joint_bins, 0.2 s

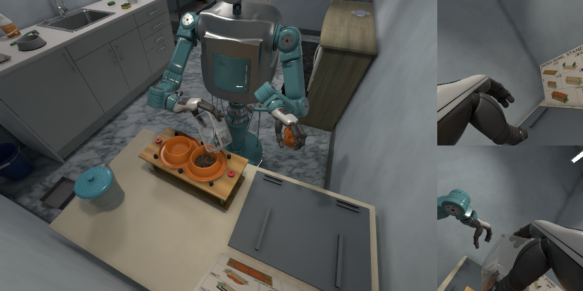R joints 60 2 -28 71 96 -67 -52, 547 87 292, -6 73 -68, 11 68 73, 94, tips 16 -10 123, 21 102 125, 4 96 126. L joints 24 25 -17 129 -39 -98 64, 512 369 240, 53 36 -77, -37 -72 -59, 52, tips 15 -13 124, 21 -80 125, 4 -80 125. Torso joints 279. Base. Camera 1029 344 787, -59 -28 -76, -41 91 -3

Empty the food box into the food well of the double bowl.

119 131 128 137 128 144 141 210 128 128 128 128 128 128 128 128 128 128 128 128 128 128 128 128 138 128 128 128 128 128 128 128 128 128 128 128 128 128
